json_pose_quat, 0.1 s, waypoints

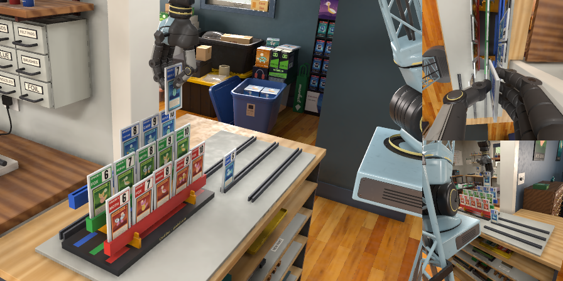R 702 215 398, 9 -1 -100, 99 -8 9, 0, tips 0 -12 175, 30 10 178, 0 10 178, -30 11 178. Base. Camera 92 1245 743, 39 -83 -40, -89 -45 5
{"arm": {"position": [0.702, 0.215, 0.398], "rotation": [0.034, 0.733, 0.679, 0.028], "gripper": 0.000, "thumb": [0.000, -0.012, 0.175], "index": [0.030, 0.010, 0.178], "middle": [0.000, 0.010, 0.178], "ring": [-0.030, 0.011, 0.178]}, "base": [0.000, 0.000, 0.000]}

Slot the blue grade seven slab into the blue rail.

{"arm": {"position": [0.736, 0.338, 0.431], "rotation": [0.031, 0.733, 0.680, 0.023], "thumb": [0.000, 0.014, 0.161], "index": [0.030, -0.005, 0.171], "middle": [0.000, -0.006, 0.171], "ring": [-0.030, -0.004, 0.171]}, "base": [0.001, 0.000, 0.001]}
